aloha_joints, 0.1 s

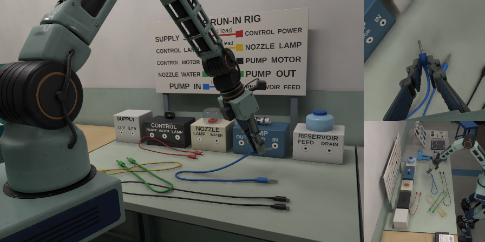R joints -10 37 -14 108 -7 13 28, 614 -57 95, 39 -17 -90, -37 -93 2, 15. Torso joints 368. Base. Camera -185 -524 416, 70 67 -25, 68 -73 -6
[-0.176, 0.654, -0.246, 1.878, -0.119, 0.220, 0.493, 0.11, 0.368, 0.000, 0.000, 0.000]

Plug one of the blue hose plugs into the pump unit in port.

[0.152, 0.642, 0.072, 1.873, -0.201, 0.192, 0.159, 0.00, 0.368, 0.000, 0.000, 0.000]
